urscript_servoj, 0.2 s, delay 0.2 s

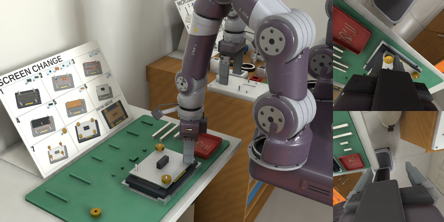R joints 0 -8 34 112 0 42 0, 345 -188 177, 0 0 -100, 0 -100 0, 94. L joints -10 9 35 123 -1 14 -142, 310 144 64, -1 1 -100, -45 89 1, 31. Torso joints 692. Base. Camera -127 947 682, 47 -75 -47, -84 -54 1
servoj([-0.0058, -0.1430, 0.6008, 1.9554, -0.0012, 0.7295, 0.0065]) # right
rq_move(0) # right
servoj([-0.1805, 0.1494, 0.6110, 2.1454, -0.0150, 0.2440, -2.4763]) # left
rq_move(171) # left
set_torso([0.692])
set_base([0.000, 0.000, 0.0000])

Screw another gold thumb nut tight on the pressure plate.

servoj([-0.1749, 0.1420, 0.6203, 2.1430, -0.0049, 0.2436, -1.5520]) # left
set_base([0.000, 0.000, -0.0002])
